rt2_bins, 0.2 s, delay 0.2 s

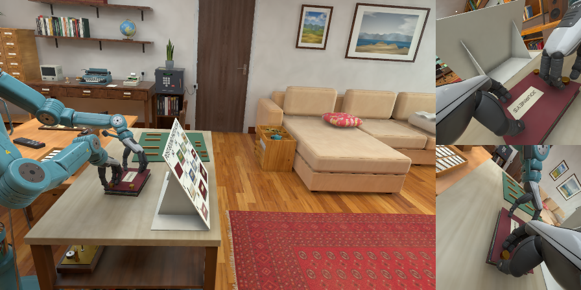R 443 -99 842, 0 -2 -100, 80 60 -1, 26, tips 15 26 124, 24 67 125, 7 68 125. L 552 -7 842, -21 -27 -94, -67 74 -7, 54, tips 18 -14 124, 21 -83 125, 5 -82 125. Base. Camera 293 -1109 1388, 49 79 -36, 86 -51 6

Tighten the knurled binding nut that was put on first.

0 129 128 128 128 127 199 185 128 128 128 128 128 128 128 128 128 128 128 128 128 128 128 99 128 128 128 128 128 128 128 128 128 128 128 128
